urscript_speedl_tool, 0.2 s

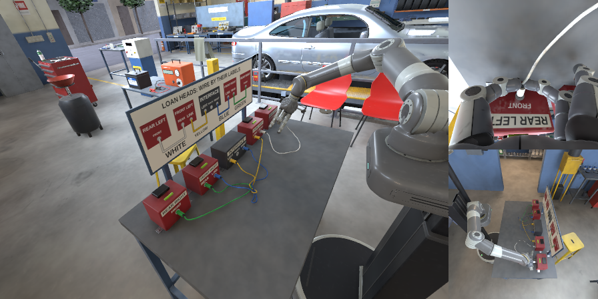R 307 641 1166, -35 93 13, -47 -5 -88, 4, tips 0 -16 157, 30 104 172, 0 11 160, -30 108 170. Base. Camera 679, -5 58 81, 100 8 0

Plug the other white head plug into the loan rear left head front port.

speedl(in_tool([-0.028, -0.003, 0.008, -0.01, 0.02, -0.02]), a=5)
rq_move(255)
set_thumb([0.000, 0.000, 0.000])
set_index([0.000, -0.010, 0.002])
set_middle([0.000, 0.000, 0.000])
set_ring([0.000, -0.030, 0.016])
set_base([0.000, 0.000, 0.00])
